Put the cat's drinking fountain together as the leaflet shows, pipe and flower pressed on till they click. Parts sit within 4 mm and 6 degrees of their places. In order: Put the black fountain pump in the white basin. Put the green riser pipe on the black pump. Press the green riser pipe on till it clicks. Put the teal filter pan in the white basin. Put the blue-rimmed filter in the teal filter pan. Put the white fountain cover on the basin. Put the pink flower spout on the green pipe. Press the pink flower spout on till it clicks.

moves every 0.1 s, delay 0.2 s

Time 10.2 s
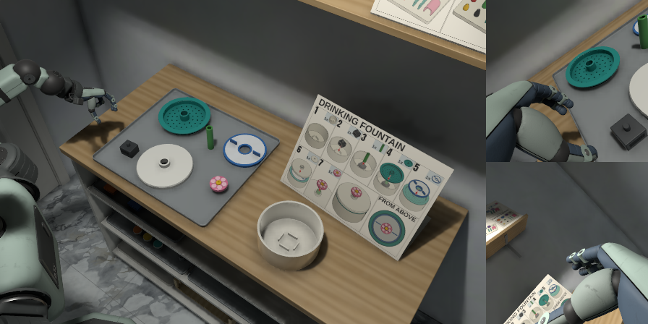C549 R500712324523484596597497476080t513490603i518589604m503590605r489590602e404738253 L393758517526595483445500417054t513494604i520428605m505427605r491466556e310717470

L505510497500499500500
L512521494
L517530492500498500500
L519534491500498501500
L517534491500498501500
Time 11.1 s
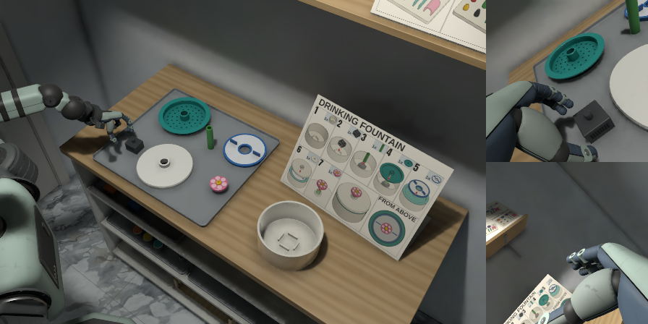C549 R500712324523484596597497476080t513490603i518589604m503590605r489590602e404738253 L404779513525595483447499415054t513494604i520428605m505427605r491466556e315719474

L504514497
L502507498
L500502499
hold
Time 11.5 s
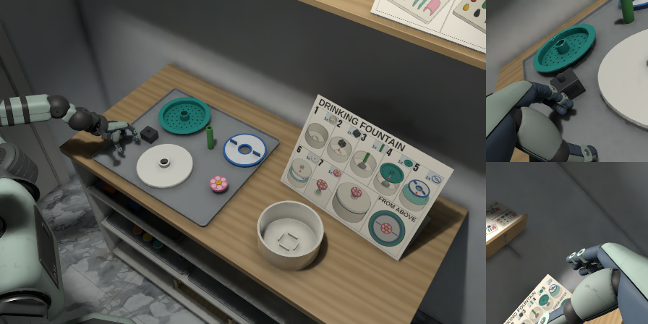C549 R500712324523484596597497476080t513490603i518589604m503590605r489590602e404738253 L406787511526595483448499415054t513494604i520428605m505427605r491466556e317720476

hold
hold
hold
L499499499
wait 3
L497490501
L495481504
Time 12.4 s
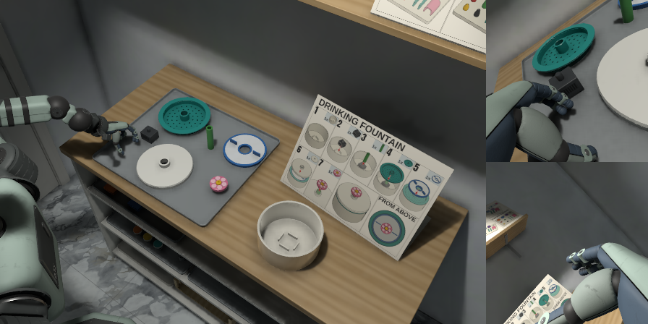C549 R500712324523484596597497476080t513490603i518589604m503590605r489590602e404738253 L406787511526595483448499415054t513494604i520428605m505427605r491466556e317720476

L495475507
L498474511
L508479519500502499500
L518487527499504499500
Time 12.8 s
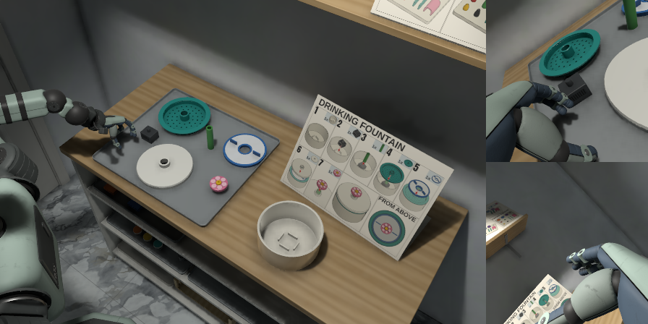C549 R500712324523484596597497476080t513490603i518589604m503590605r489590602e404738253 L404781513526595484448499415054t513494604i520428605m505427605r491466556e316720475

L523493529499504499500
L522496526500503499500
L517498521500503499500
L512498515500502499500
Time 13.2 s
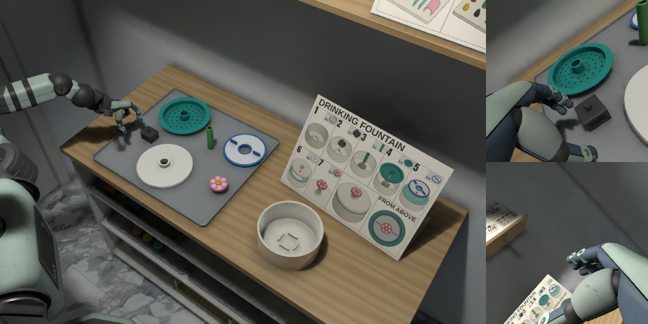C549 R500712324523484596597497476080t513490603i518589604m503590605r489590602e404738253 L411774523526595481444499417054t513494604i520428605m505427605r491466556e323717482

L506498507
hold
hold
hold
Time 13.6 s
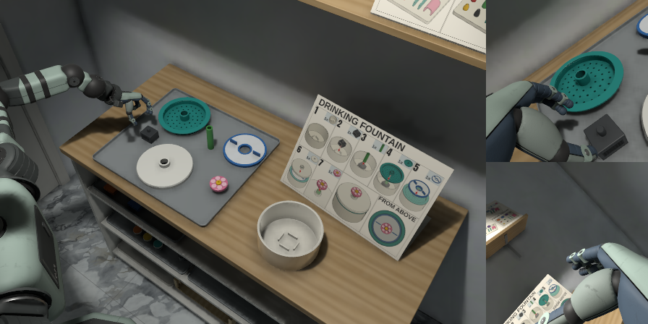C549 R500712324523484596597497476080t513490603i518589604m503590605r489590602e404738253 L417774530526594480441499419054t513494604i520428605m505427605r491466556e330715486

hold
L503510497
L506521494
L506524493
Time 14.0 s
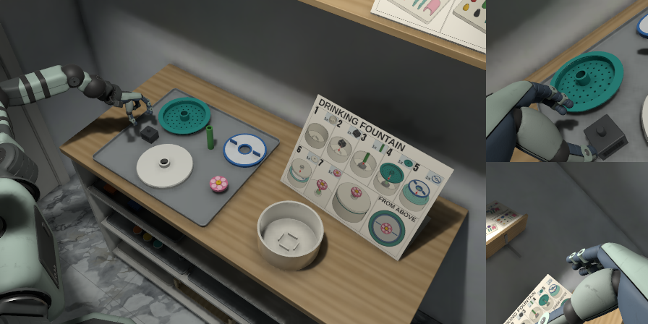C549 R500712324523484596597497476080t513490603i518589604m503590605r489590602e404738253 L417774530527594481442500419054t513494604i520428605m505427605r491466556e330715486

L506523494
L505519495
L503513496
L501506498
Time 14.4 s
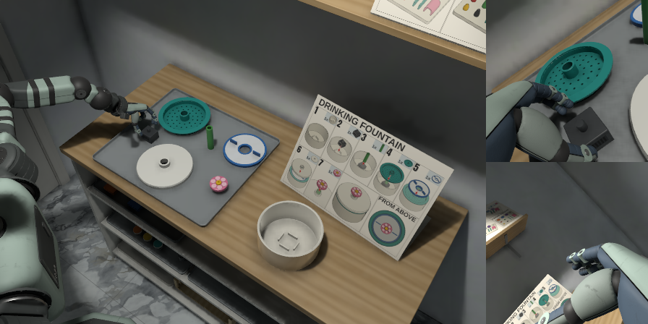C549 R500712324523484596597497476080t513490603i518589604m503590605r489590602e404738253 L420785528526594480441499419054t513494604i520428605m505427605r491466556e333715488

hold
hold
L499500499t500498500i500501500m500502500
L500501499t500495500i500504500m500505500
L500501499t500495500
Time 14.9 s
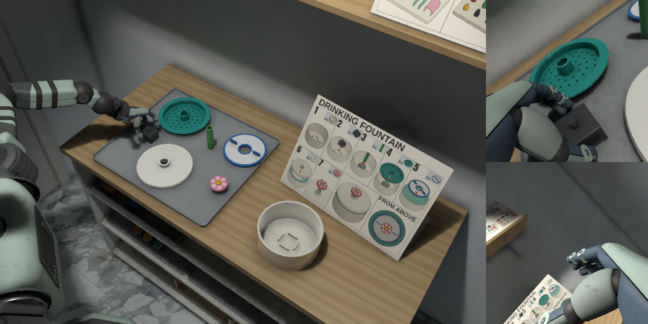C549 R500712324523484596597497476080t513490603i518589604m503590605r489590602e404738253 L421787527527594480442500419054t513494604i520428605m505427605r491466556e334715488

Lt500495500i500505500m500505500
Lt500496500i500505500m500505500
Lt500496500i500505500m500505500
Lt500496500i500505500m500505500
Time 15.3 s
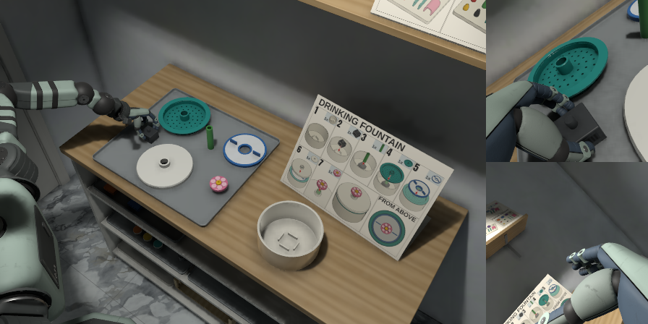C549 R500712324523484596597497476080t513490603i518589604m503590605r489590602e404738253 L421788527527594480442500419045t513489605i520432605m505432605r491466556e335715488

L499499500t500496500i500505500m500505500
Li500502500m500502500
Lt501488498i500505499m500504498r500500498
Lt501480496i499508498m500508497
Lt501478495i499510498m500509497r500500497
Lt501477495i499512498m500511497
L499498499r500500498
L499492499r500500498
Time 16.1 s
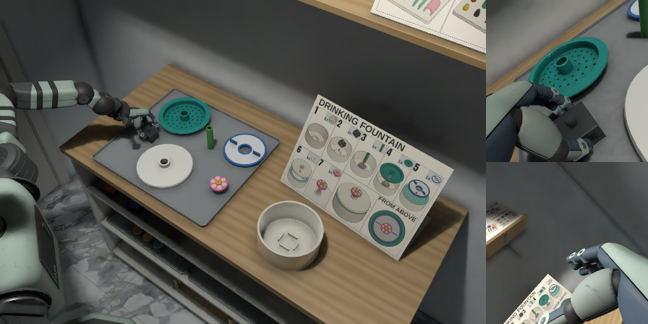C549 R500712324523484596597497476080t513490603i518589604m503590605r489590602e404738253 L421788527527594480442500419035t513485604i520438605m505437605r491466554e335715488

L500485499t502478494r500500498
L500477499
L504471497t503478494r500500498
L516472489
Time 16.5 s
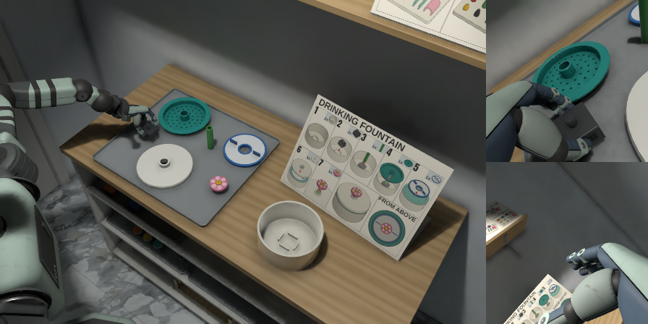C549 R500712324523484596597497476080t513490603i518589604m503590605r489590602e404738253 L421784527527594480442500419035t512485605i520438606m506437605r492466551e334715488

L529476480499499500500
L539481474499498500500r500499498
L542486471500498500500
L544487470501498500500
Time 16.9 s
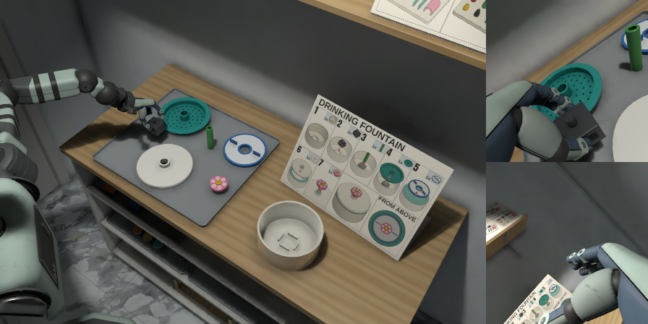C549 R500712324523484596597497476080t513490603i518589604m503590605r489590602e404738253 L430773521527594480443499418035t513485604i520438606m506437605r492466549e336714489

L544488470500497500500
L544489470500497500500i499512497r500499499
L544491470500497500500
L543493470500497500500
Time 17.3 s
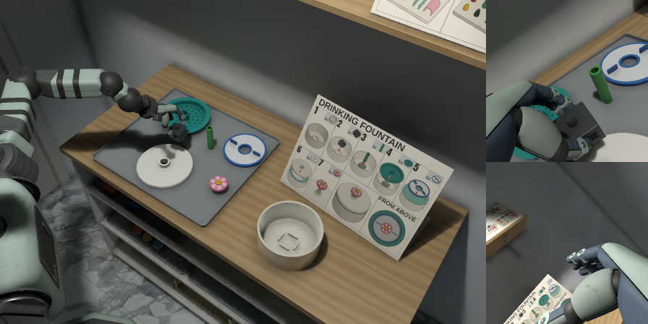C549 R500712324523484596597497476080t513490603i518589604m503590605r489590602e404738253 L449768509528594481446499416035t513485604i520438606m506437605r491465547e353708494

L543494470500496500500
L544494470500496500500e555491489
L543495470500496500500
L543497470500496500500
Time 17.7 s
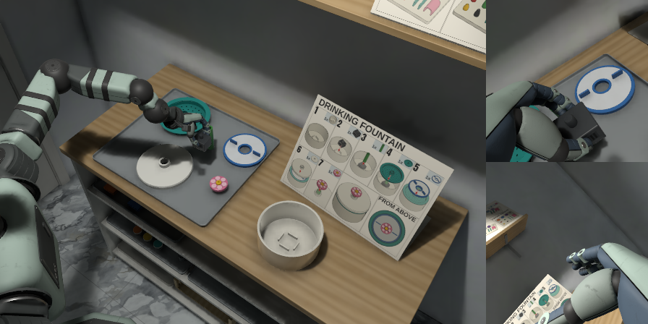C549 R500712324523484596597497476080t513490603i518589604m503590605r489590602e404738253 L470765496528594483450499413034t513485604i520438605m506438605r491464547e376701494

L544497470500496499500
L543497470500495500500
L543497470500495500500
L541498472500495500500
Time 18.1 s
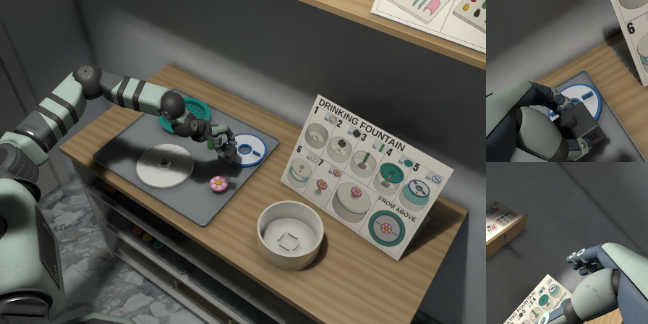C549 R500712324523484596597497476080t513490603i518589604m503590605r489590602e404738253 L490764483529594485456499410034t513485604i520438605m506438605r491464547e400699486

L537499475500496500500
L528499480500497499500
L519499486500497499500
L509499493
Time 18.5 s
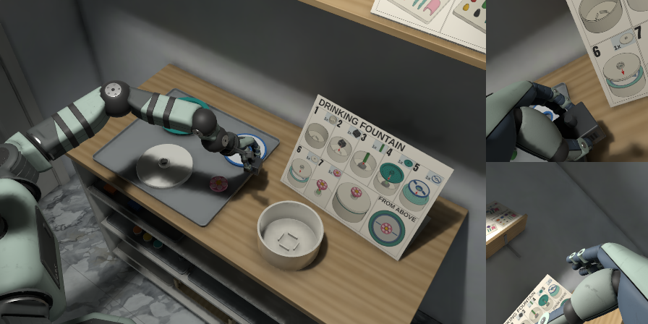C549 R500712324523484596597497476080t513490603i518589604m503590605r489590602e404738253 L508764472530595487462499407034t513485604i520438605m506438605r491464547e420698469

hold
hold
hold
hold
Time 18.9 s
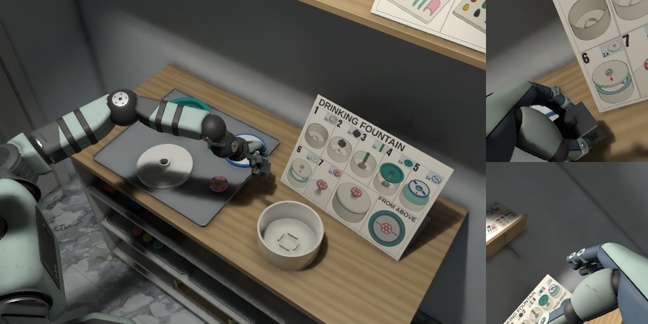C549 R500712324523484596597497476080t513490603i518589604m503590605r489590602e404738253 L512764469530594487464499407034t513485604i520438605m506438605r491464547e426699463

L499499501
L498499502
hold
hold
hold
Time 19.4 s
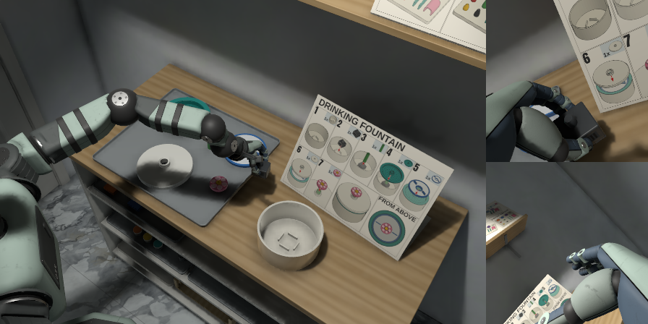C549 R500712324523484596597497476080t513490603i518589604m503590605r489590602e404738253 L512764469530594487464499407034t513485604i520438605m506438605r491464547e425699463

B500500499
B499499490
B498498473
B496497456
B495496445
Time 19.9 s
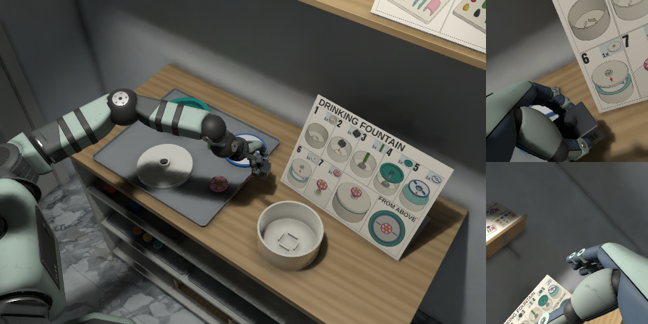C549 R500712322524484596597497475080t513490603i518589604m503590605r489590602e402738252 L513764468530594487463499407034t513485604i520438605m506438605r491464547e426699462

B495496441
B496496445
B496497455
Lt503478495m499511497 B497498471
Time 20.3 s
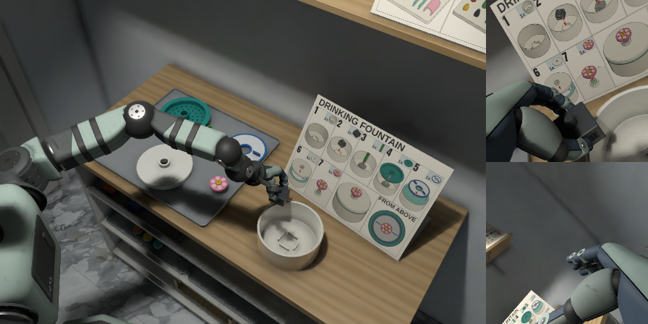C549 R490712300538484591592497461080t513490603i518589604m503590605r489590602e383738246 L525764442528594482449499414034t513485604i520438605m506438605r491464547e439699450

L499500502500500500500 B499499488
hold
hold
hold
